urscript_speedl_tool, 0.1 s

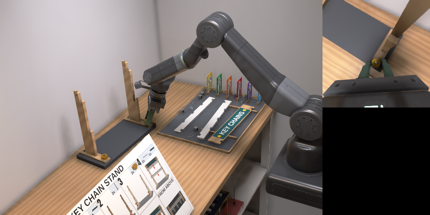R -143 1058 1696, -38 93 -1, -3 0 100, 33. Base. Camera 1107, -4 51 86, 100 8 0

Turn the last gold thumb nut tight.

speedl(in_tool([-0.001, 0.003, 0.003, 0.73, 0.00, -1.80]), a=5)
rq_move(178)
set_base([0.000, 0.000, 0.00])
